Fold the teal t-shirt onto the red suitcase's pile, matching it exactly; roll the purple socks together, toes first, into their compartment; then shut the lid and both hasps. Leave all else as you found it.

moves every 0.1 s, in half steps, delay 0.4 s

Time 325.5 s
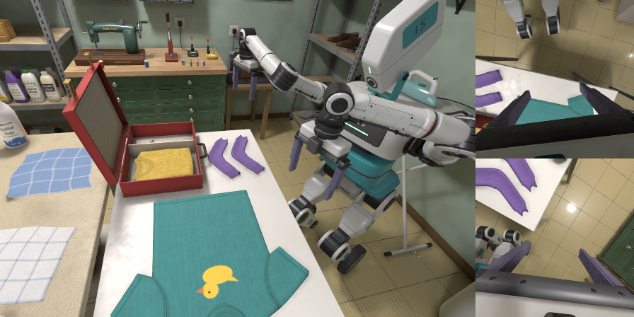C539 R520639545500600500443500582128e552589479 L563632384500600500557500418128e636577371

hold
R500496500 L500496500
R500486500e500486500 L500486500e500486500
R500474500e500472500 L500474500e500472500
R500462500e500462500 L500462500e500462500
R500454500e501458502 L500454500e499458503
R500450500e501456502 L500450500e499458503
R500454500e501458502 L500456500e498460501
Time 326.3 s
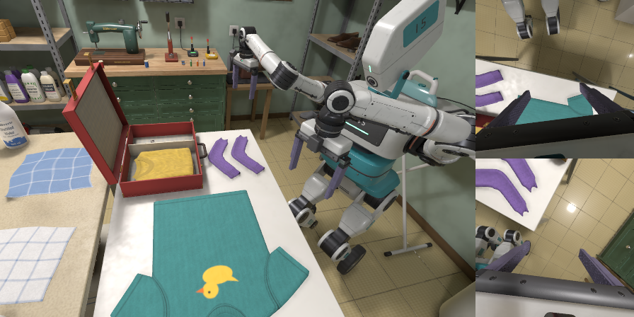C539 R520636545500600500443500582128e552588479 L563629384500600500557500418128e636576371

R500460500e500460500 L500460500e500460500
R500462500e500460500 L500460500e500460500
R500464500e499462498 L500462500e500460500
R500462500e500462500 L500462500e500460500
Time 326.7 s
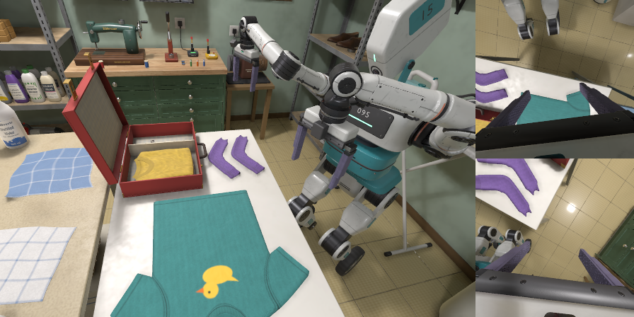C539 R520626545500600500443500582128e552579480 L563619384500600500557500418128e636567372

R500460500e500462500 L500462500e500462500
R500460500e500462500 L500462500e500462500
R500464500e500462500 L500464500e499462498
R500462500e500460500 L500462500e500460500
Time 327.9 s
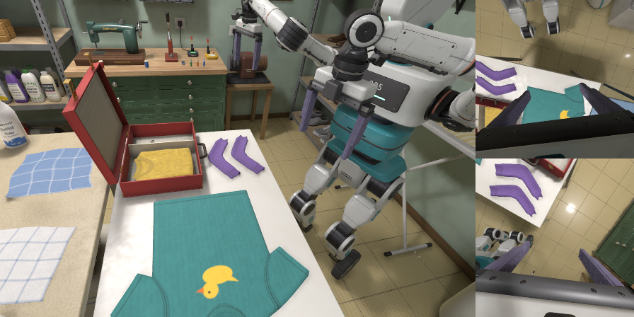C539 R520601545500600500443500582128e552553480 L563595384500600500557500418128e636541371

hold
B500500501
B501500506
B502500514
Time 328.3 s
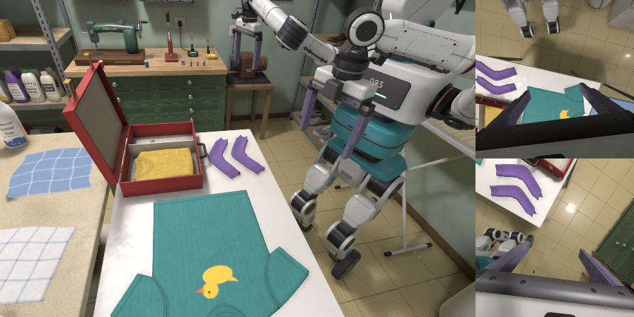C539 R520601545500600500443500582128e552552479 L563595384500600500557500418128e636540371

B504500524
L501500497 B506500533
R498500497 B507500541
L501500497 B508500548
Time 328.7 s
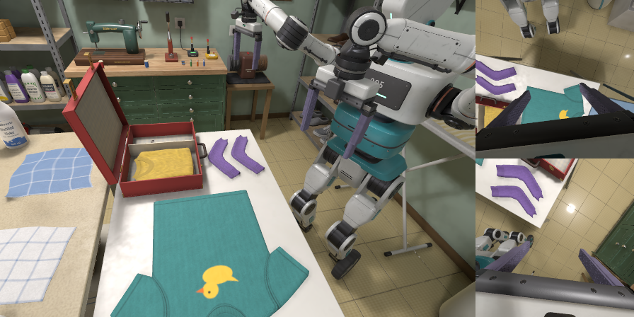C539 R519601543500600500442500582128e552552478 L564594383500600500558500418128e637540371

L502500499 B509501555
B510501562
R501498497 B511501567
L502500499 B512501572
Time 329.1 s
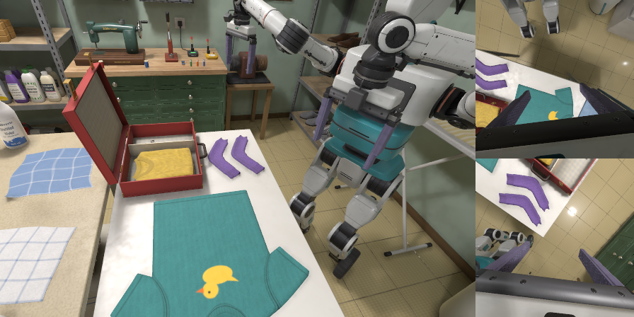C539 R510601526500600500434500575128e550552467 L573594372500600500566500425128e645540368

B513501576
B513501579
B513501580
B513501580
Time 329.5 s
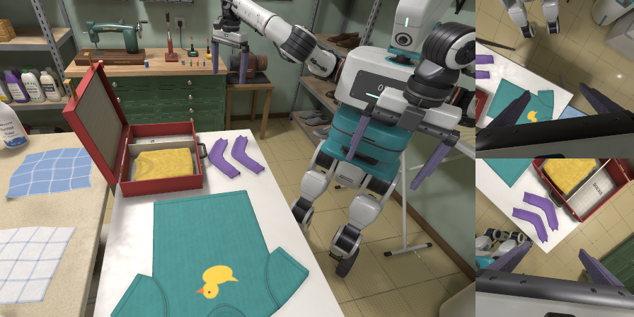C539 R499601494500600500421500561128e550552445 L591594355500600500579500439128e662540365

B513501580
B513501579
B513501577
B512500573
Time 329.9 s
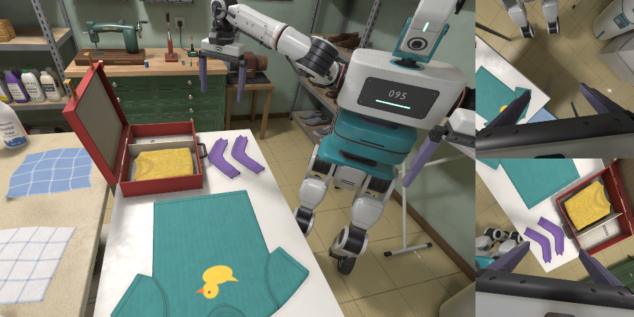C539 R495601452500600500408500540128e556552417 L618594339500600500592500460128e684540366

B511500568
B510501563
B509501557
B508500550
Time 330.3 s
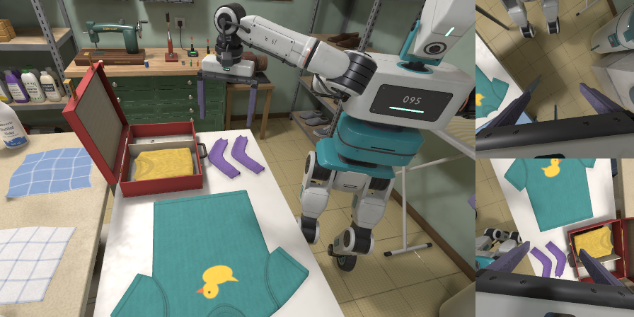C539 R501601410500600500401500517128e569552391 L647594330500600500599500483128e705540372

B507500543
R497502502 B506500535
R499500503 L497500499 B505500526
B503500517
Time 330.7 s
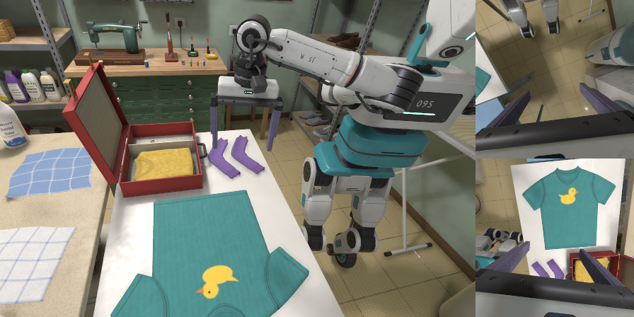C539 R513601380500600500400500498128e583552373 L671594328500600500600500502128e721540381

R497500502 B501500508
B506500502
B520500500
L500502496 B535500499
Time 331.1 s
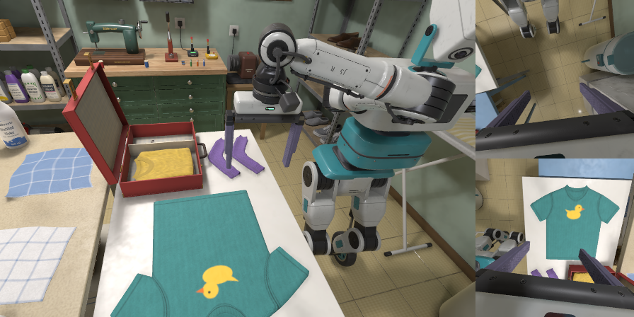C539 R521601365500600500401500488128e593552363 L683594329500600500599500512128e728540387

B546500500
B548500500
B541500500
B527500500
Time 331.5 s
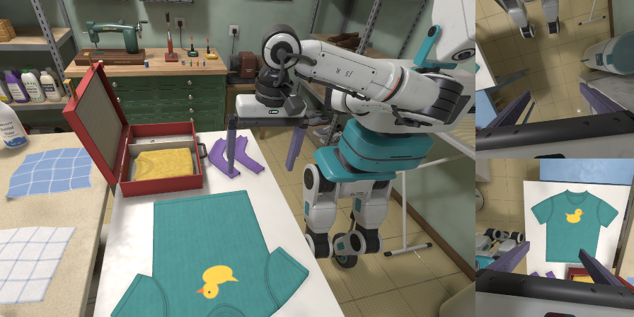C539 R522601360500600499401500488128e594552359 L684594324500600499599500512128e730540384

R500498504 B510500499
B501500496
B500500490
B503500482
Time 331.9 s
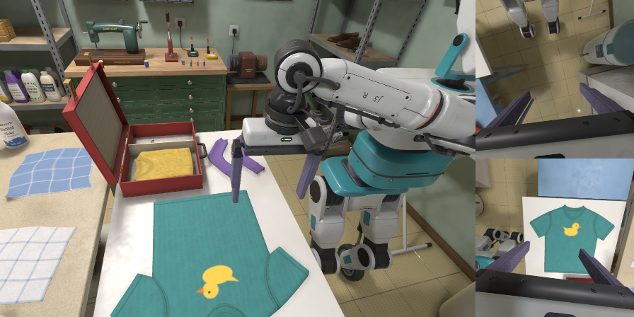C539 R524601339500600500401500488128e597552340 L687595304500600500599500512128e732540365

B506500474
R498502501 L497500499 B508500468
B510500462
B512500455
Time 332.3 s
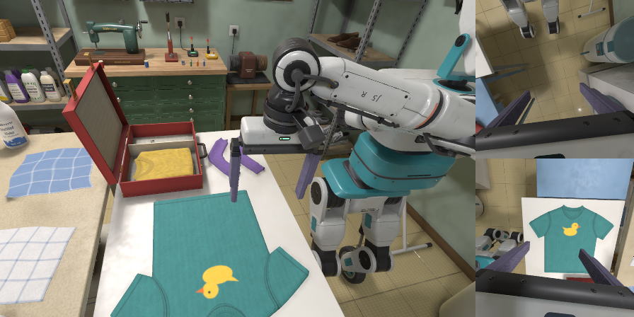C539 R523601341500600500401500490128e596552337 L684594303500600500599500510128e731540361

B513499449
B514499444
R498500501 L497500499 B515499439
B516499434
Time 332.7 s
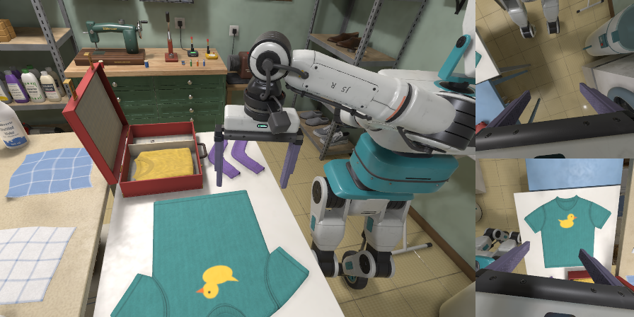C539 R514601352500600500400500500128e588552340 L671594296500600500600500500128e725540350

B517499429
R499500503 B518499426
B519499423
B519499421
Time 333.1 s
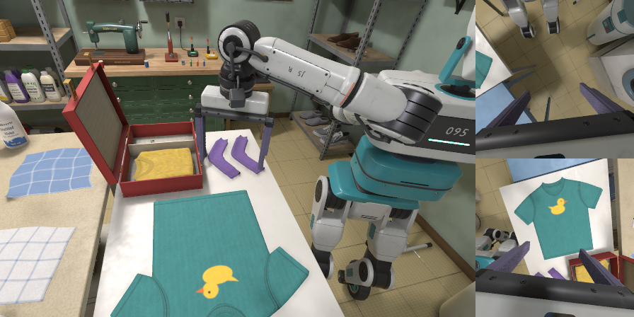C539 R503601370500600500402500518128e574552345 L647594287500600500598500482128e710540332

B520498419
B520498417
B520498417
B520499417
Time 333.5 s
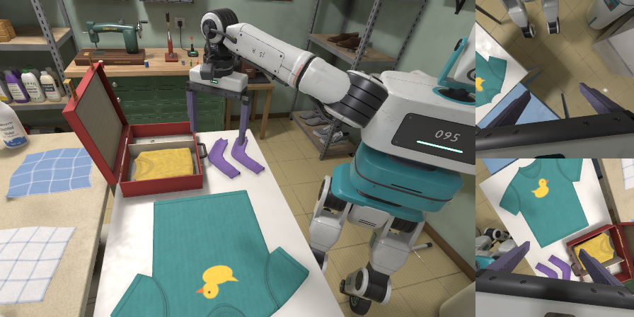C539 R494601397500600500408500540128e557552356 L615594283500600500592500460128e687540313

B520499418
B520499419
B520498420
B519498423
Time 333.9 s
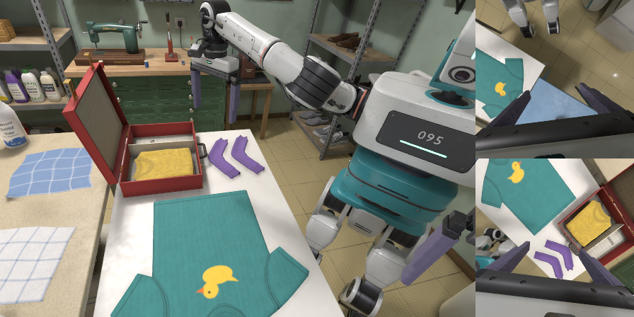C539 R491601428500600500421500562128e542552373 L580594287500600500579500438128e657540298

B518499426
B517499430
B516499434
B515499439
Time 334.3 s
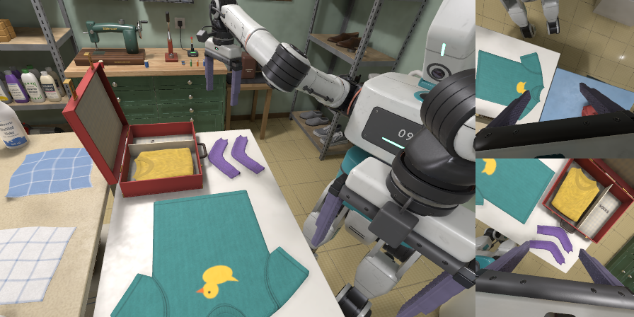C539 R496601458500600500439500579128e532551392 L547594300500600500561500421128e625540291

B514499444
R499500498 B512500450
L502500499 B511500455
B509500461
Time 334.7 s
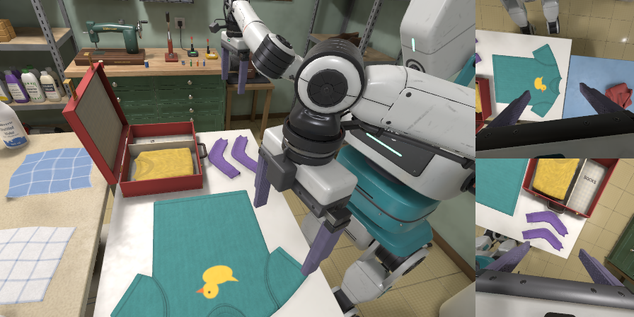C539 R506601482500600500457500590128e527551410 L523594316500600500543500410128e596540292

B508499468
B506500476
R499500498 B504500483
L502500496 B503500489
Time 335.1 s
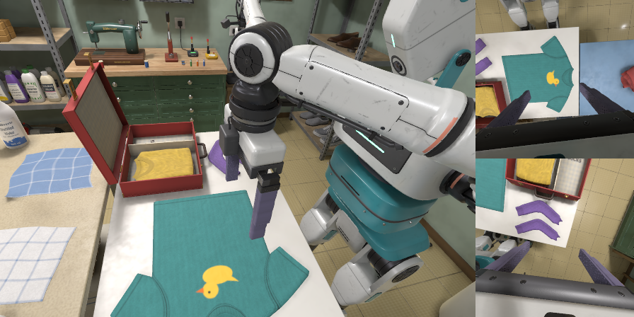C539 R516601497500600500471500596128e526552424 L508594331500600500529500404128e575540296

hold
hold
hold
hold
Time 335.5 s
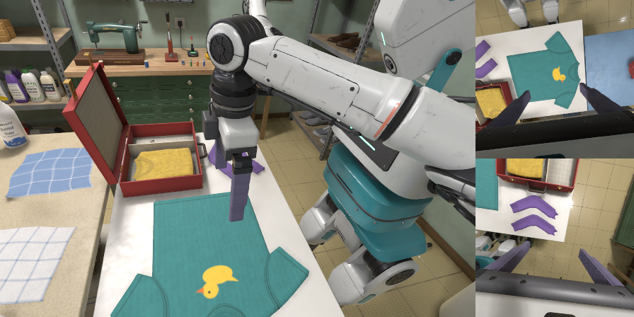C539 R521601504500600500478500597128e526552431 L502594338500600500522500403128e566540299

hold
hold
Re495510503
Re490522506
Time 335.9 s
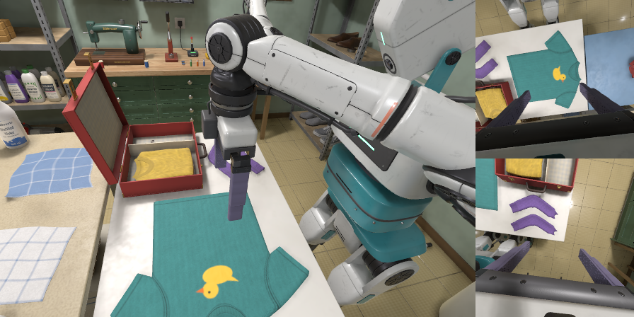C539 R521601504500600500478500598128e526552431 L502594339500600500522500402128e565540299

Re485532511
R490496503503496501500
R469484511511486503500
R455476514518480503500
R452478513521478500500
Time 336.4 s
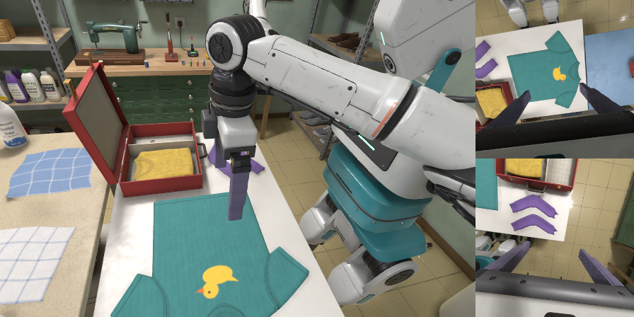C539 R521601504500600500478500598128e525554432 L502594339500600500522500402128e565540299

R457482513521480497500
R461484513521480497500
R467486510523480496500
R468486509523480496500
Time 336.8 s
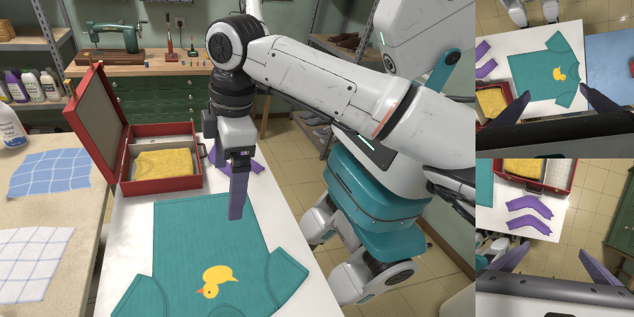C539 R516598506498600507469492595128e524557431 L502594339500600500522500402128e565540299

R468488509522480494500
R471488510524482493500
R473488506524482493500
R472488504523482492500
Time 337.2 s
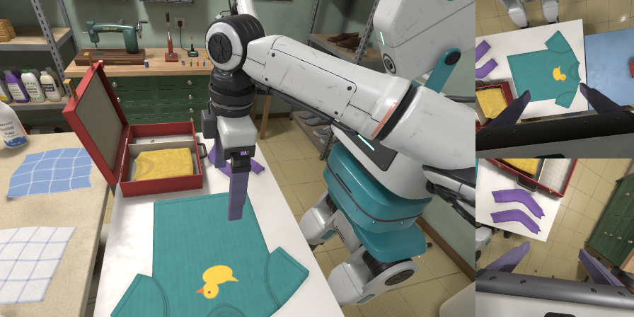C539 R507594509499597523455478587128e524560426 L502594339500600500522500402128e565540299

R472488504523482492500
R471488503523484492500
R472488500523484492500
R472486500525482491500
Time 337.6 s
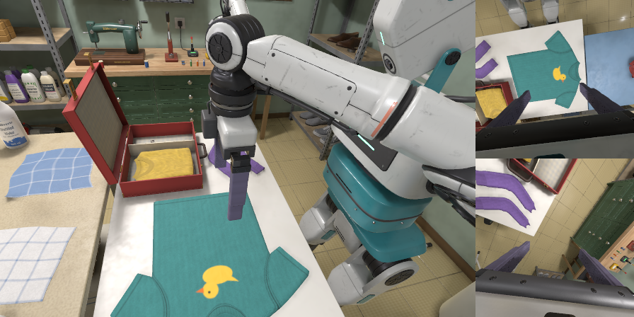C539 R500592510499592540442467574128e525565421 L502594339500600500522500402128e565540299

R471486498525482491500
R470488496523482492500
R472486495523482492500e505536481
R471486494523484492500e501548490
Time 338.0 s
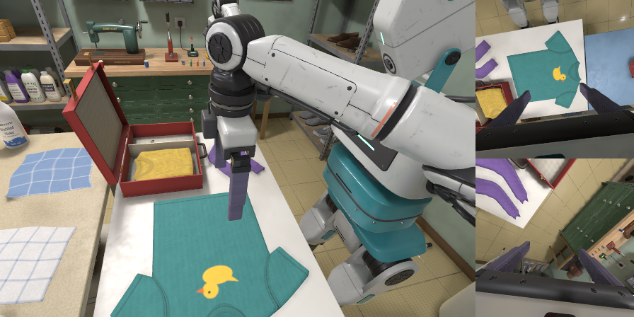C539 R494589511498583555430459559128e525570416 L502594339500600500522500402128e565540299

R469486490525484491500e500552493 Le500504500
R469486490524482489500e503550494
R468484488522482490500e503550498
R470486487523484492500e502552503
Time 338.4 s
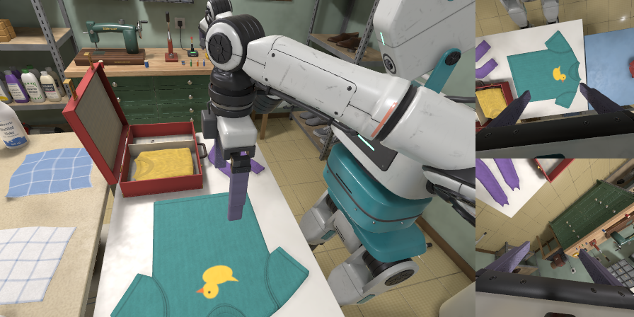C539 R488586510495572569420455541128e527577411 L502594339500600500522500402128e565540299

R468488484522484490500e505554504
R467486482524482489500e506550503
R467484482524482489500e507550508
R467486479522484490500e506546510
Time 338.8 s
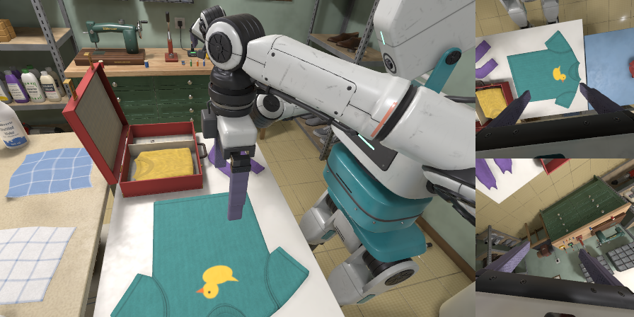C539 R481583507490560580413456522128e527589410 L502594339500600500522500402128e565540299

R467488479522484490500e507544512
R466488478524484489500e508546514
R466486478524484489500e506544519
R466486478524484489500e506542522
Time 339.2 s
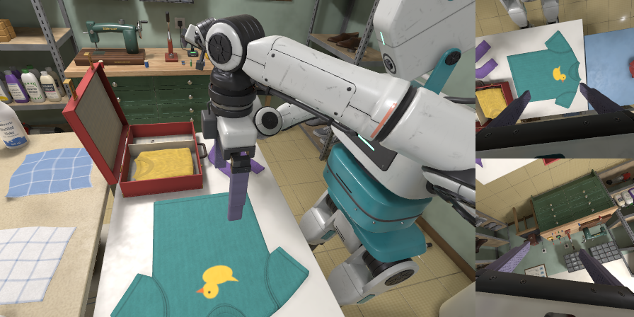C539 R474579504484546587408461503128e528600411 L502594339500600500522500402128e565540299

R469486478524484489500e508542526
R472488479524486489500e508538523
R473488481526488490500
R471490482526488490500
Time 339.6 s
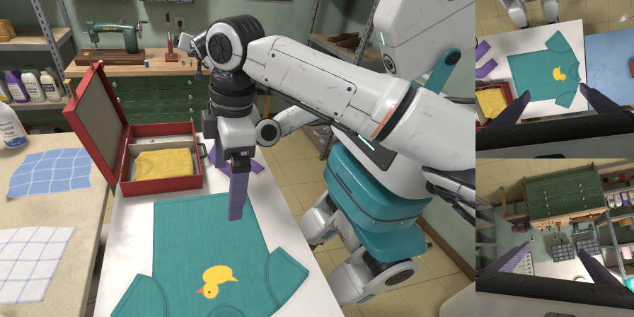C539 R467577499476532592406470486128e530610414 L502594339500600500522500402128e565540299

R474488483526488490500
R477488483526488490500
R478488485526490490500
R479488487526490490500
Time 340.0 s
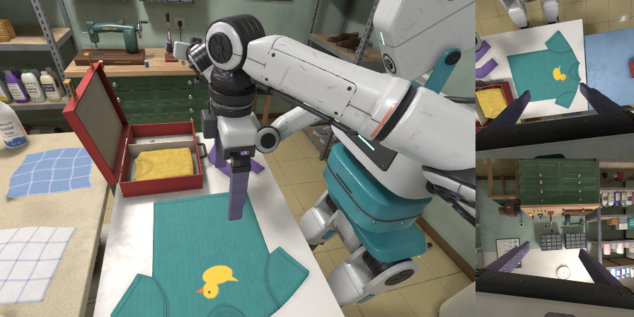C539 R460574494468517593406482471128e531618419 L502594339500600500522500402128e565540299

R479490487526490490500
R481490488527492491500
R484490488529492490500
R484492488529492490500
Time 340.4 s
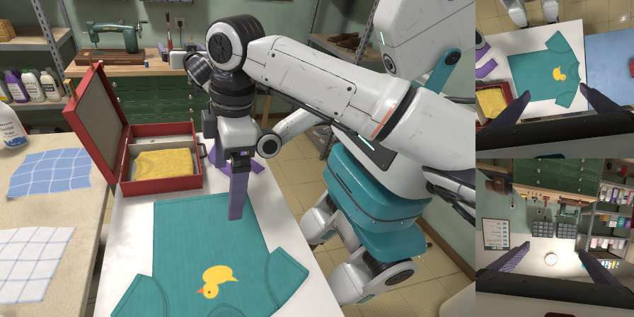C539 R455571490461501592408497461128e534624421 L502594339500600500522500402128e565540299

R488494491524494493500
R493496495
hold
R500500500
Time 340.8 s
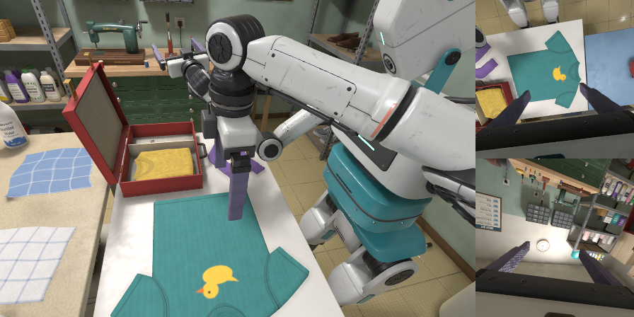C539 R451569487455485588411513456128e537630424 L502594339500600500522500402128e565540299

hold
R498500497505498497500
R491496492518496495500
R486494487526494492500
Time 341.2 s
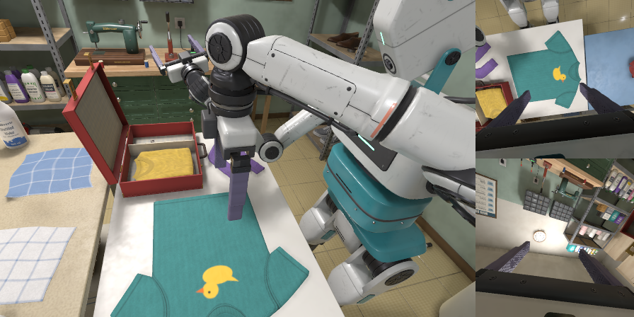C539 R449568486452477585413520455128e538633427 L502594339500600500522500402128e565540299

R487496485527494491500
R488496484527494491500
R487496482529492490500e517524538
R487496482530492492500
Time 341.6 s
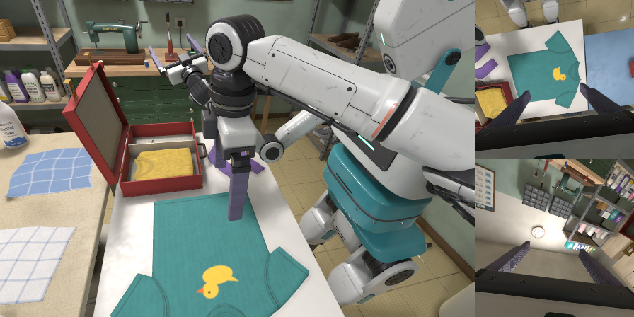C539 R448568485449472581414526456128e539634429 L502594339500600500522500402128e565540299

R488500479530492492500
R489500476529492490500
R489502476527494491500
R489502476527494491500
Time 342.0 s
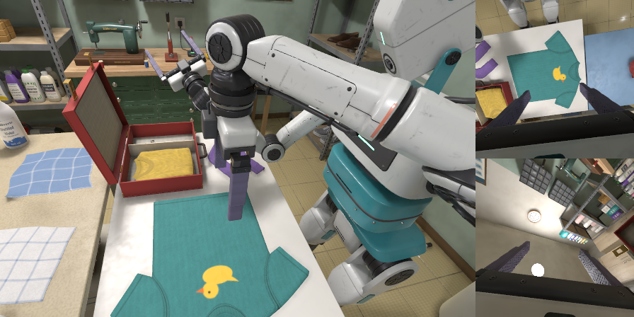C539 R445567481443459571419541459128e543639435 L502594339500600500522500402128e565540299

R490504474527492491500
R491506473527492491500
R491508473529492490500
R491508473529492490500
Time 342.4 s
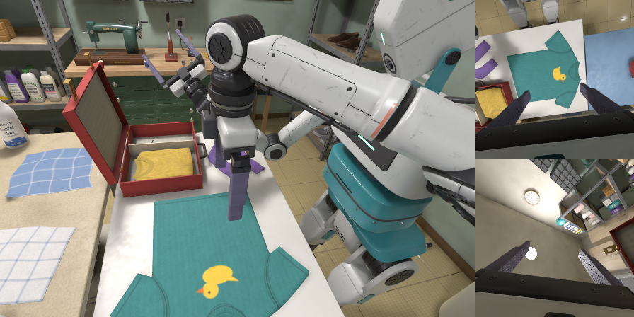C539 R442567476437449558424555465128e547643443 L502594339500600500522500402128e565540299

R493508472528492493500
R492510470528492493500
R492512470527492491500
R495510471527492491500
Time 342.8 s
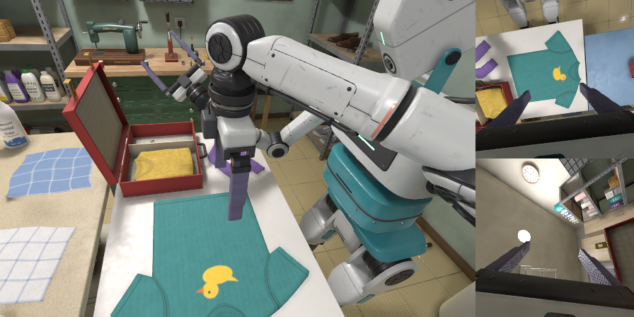C539 R440568470430443542430567474128e551646450 L502594339500600500522500402128e565540299

R497512470529492490500
R497512470530492492500
R495514471528492493500e511494544
R497512470527492491500e510492542
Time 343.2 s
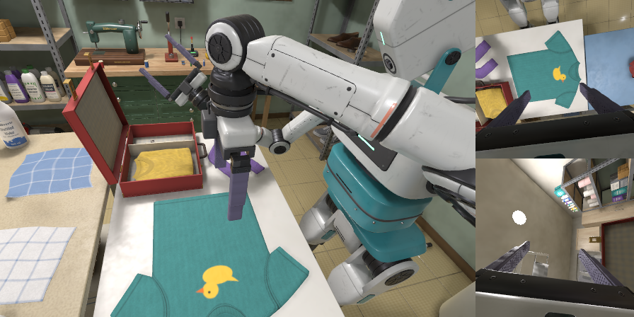C539 R439571464424440525436575485128e554648458 L502594339500600500522500402128e565540299

R498512469527492491500e512492537
R499512470528492493500e510492533
R497514471528492493500e508490534
R498514473528492493500e508486539
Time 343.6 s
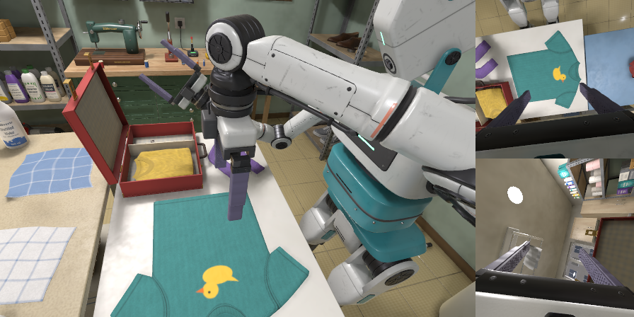C539 R438574457420441508441581499128e557647466 L502594339500600500522500402128e565540299

R500512472529492495500
R503514473529492495500
R503514473528492493500
R504514475530492492500
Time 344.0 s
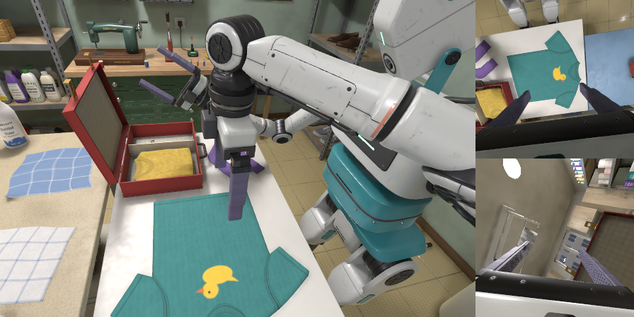C539 R438576450416446491445583513128e559645474 L502594339500600500522500402128e565540299

R503514477530492492500
R503514477529492495500
R505514476529492495500
R508516477529492495500
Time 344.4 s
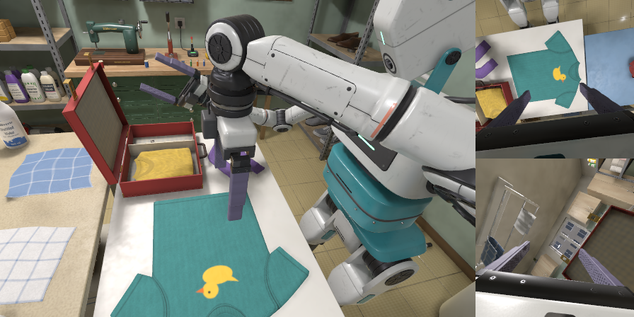C539 R438579444415454474448580528128e560639486 L502594339500600500522500402128e565540299

R509514479529492495500
R509516479528490493500
R510518481528490493500
R511520480529490495500
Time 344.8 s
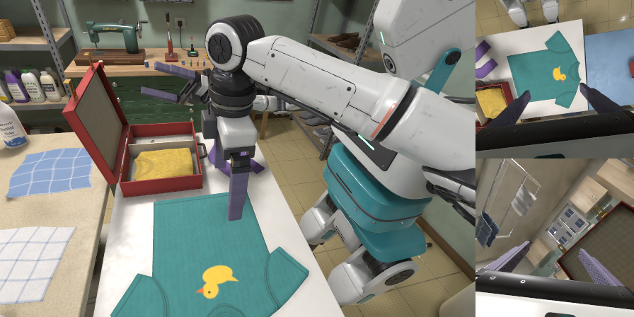C539 R439583439415465460449575543128e561627499 L502594339500600500522500402128e565540299

R511520480529490495500
R513520479528490493500
R515522478528490493500
R516522479528490496500
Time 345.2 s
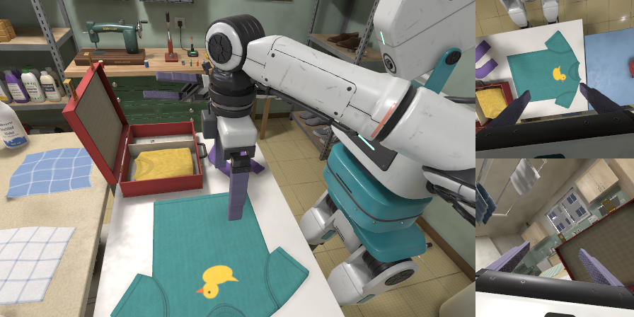C539 R441587435417478448449566555128e561614507 L502594339500600500522500402128e565540299

R518524478527488494500
R519526477528488493500e497454506
R520526479528488493500e496456505
R518522483522490494500
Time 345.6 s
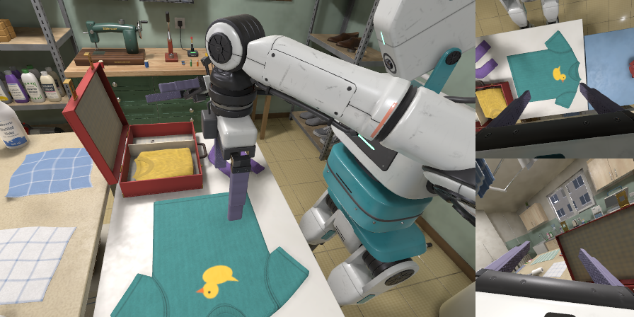C539 R444591430421494439447555564128e560600512 L502594339500600500522500402128e565540299

hold
R503504498503498498500
hold
hold
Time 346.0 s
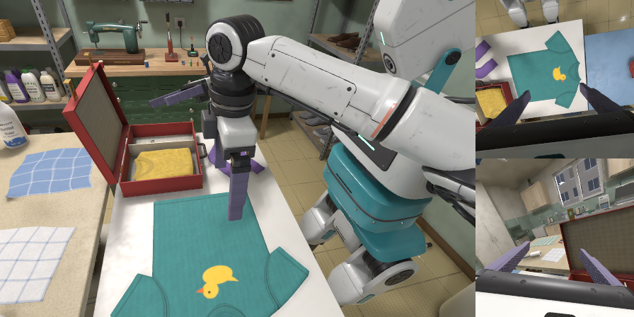C539 R448597426426510433443544570128e560591514 L502594339500600500522500402128e565540299

R510510490511494499500 L504512495500492500496
R520522479523488496500 L508524491500484500492
R526524476528486496500 L511528487500482500500
R527526478527484494500 L510528490500482500489
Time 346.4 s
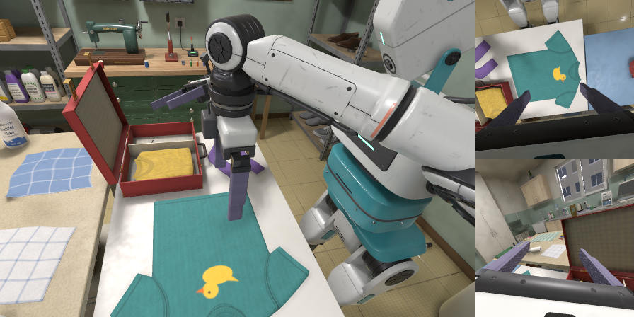C539 R449597425427513432443543570128e560590514 L502594339500600500522500402128e565540299

R529526481525484495500 L511528491500480500500
R529526481525484495500 L510528490500480500496
R529524481526484497500 L509526488500482500500
R530524483526484497500 L510526490500482500496
